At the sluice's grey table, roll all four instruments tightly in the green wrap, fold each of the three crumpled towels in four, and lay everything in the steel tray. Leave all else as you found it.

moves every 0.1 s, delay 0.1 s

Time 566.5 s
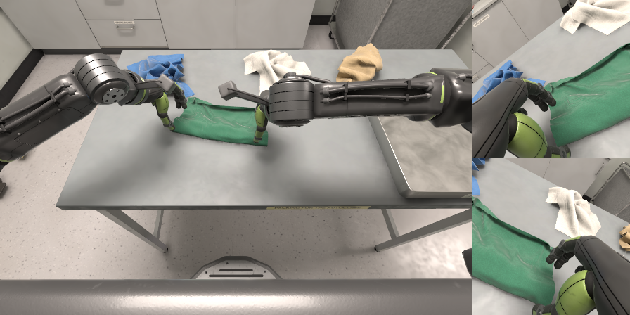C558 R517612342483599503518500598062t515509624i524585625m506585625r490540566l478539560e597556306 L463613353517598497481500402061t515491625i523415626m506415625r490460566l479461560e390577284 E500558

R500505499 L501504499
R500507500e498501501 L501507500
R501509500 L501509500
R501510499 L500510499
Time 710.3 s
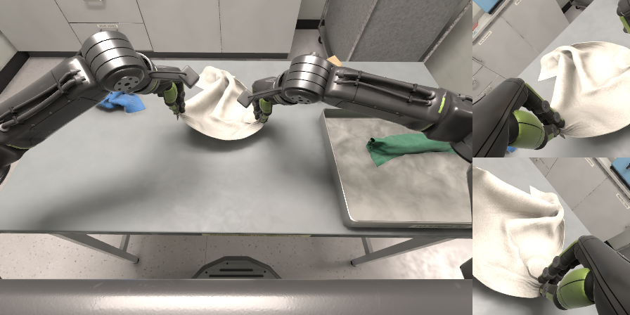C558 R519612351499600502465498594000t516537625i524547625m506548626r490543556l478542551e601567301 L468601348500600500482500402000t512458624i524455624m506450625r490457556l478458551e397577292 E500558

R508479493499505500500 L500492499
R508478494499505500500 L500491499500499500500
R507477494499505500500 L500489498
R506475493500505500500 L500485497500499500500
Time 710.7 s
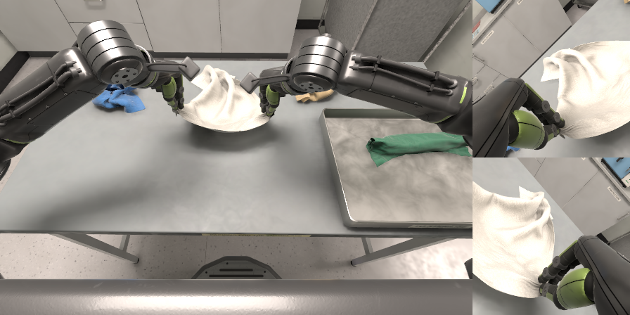C558 R522603349500600501472499596000t516537625i524548625m506548625r490543556l478542551e603563301 L467597348500600500484500401000t512458624i524455624m506450625r490457556l478458551e398575294 E500558

R505474492500504499500e501483502 L501481497
R505471493499504499500 L501477496
R504468493499503500500 L500473494
R503466492500503500500 L500471493
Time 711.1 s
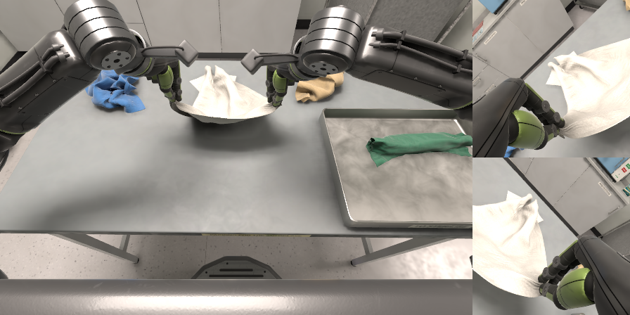C558 R525592346500600500479500598000t516538625i524548625m506548625r490543556l478542551e603557302 L468590347500600500485500401000t512458624i524455624m506450625r490457556l478458551e399572296 E500558

R503466492500503500500 L500469494
R503466492500503500500 L500469494e501480507
R503467491500503500500 L500469493e498472505
R502467490500503500500 L500469491e494467502
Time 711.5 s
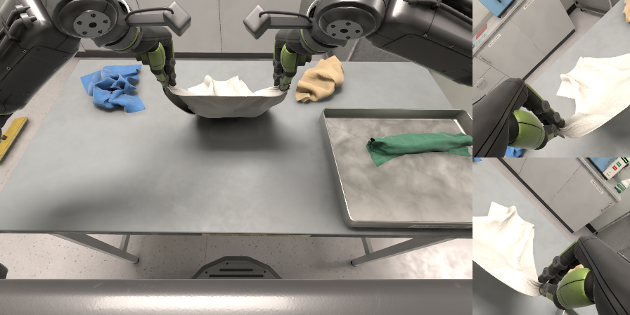C558 R526578343500600500484500599000t516538625i524548625m506548625r490543556l478542551e603550303 L468577345500600500485500401000t512458624i524455624m506450625r490457556l478458551e400565299 E500558

R502467489500502500500 L500469489e496467501
R501468486 L500469487e497469500
R501469485500501500500 L500469485
R501470484e500473495 L500470484e495464494
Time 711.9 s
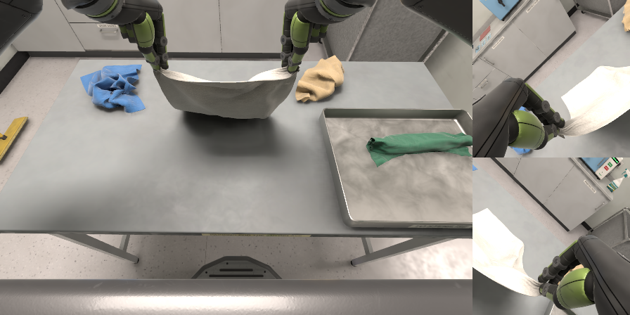C558 R527564339500600500487500599000t516538625i524548625m506548625r490543556l478542551e602542303 L468564341500600500485500401000t512458624i524455624m506450625r490457556l478458551e398551300 E500558

R500470483e502469492 L501470483e493459490
R500469482e502468490 L500469483e495462489
R500470483e501472490 L500470483e498469492
R501473485e501475490 L500474485e499475492
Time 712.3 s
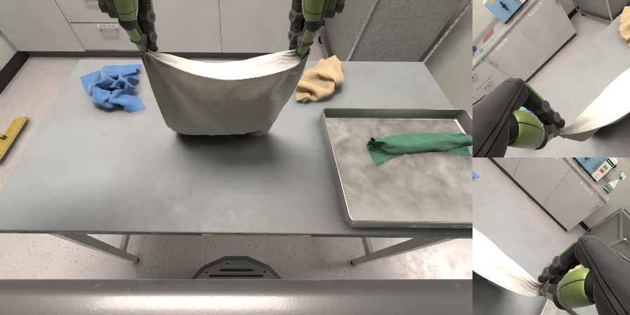C558 R527551332501600500488500599000t516538625i524548625m506548625r490543556l478542551e602529300 L468551334500600500485500401000t512458624i524455624m506450625r490457556l478458551e396535296 E500558

R500478487e501478490 L500478488e500479492
R500484491e501485492 L500484491e500486495
R500490494 L500490494
R500495497 L500495497
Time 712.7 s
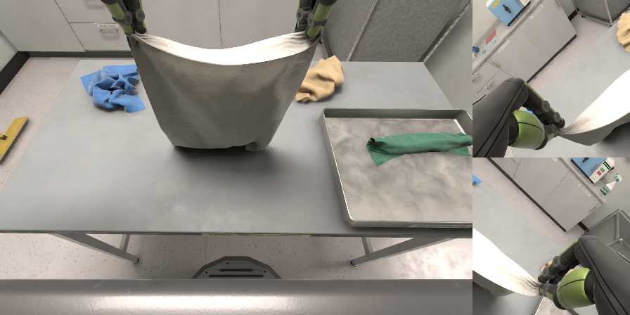C558 R527542327501600500488500599000t516538625i524548625m506548625r490543556l478542551e602520296 L468542329500600500485500401000t512458624i524455624m506450625r490457556l478458551e396526293 E500558

hold
hold
hold
hold
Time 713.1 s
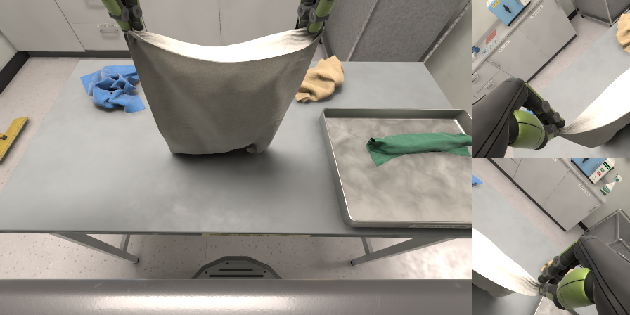C558 R527540327501600500488500599000t516538625i524548625m506548625r490543556l478542551e602519296 L467540328500600500485500401000t512458624i524455624m506450625r490457556l478458551e396526293 E500558

hold
hold
hold
hold
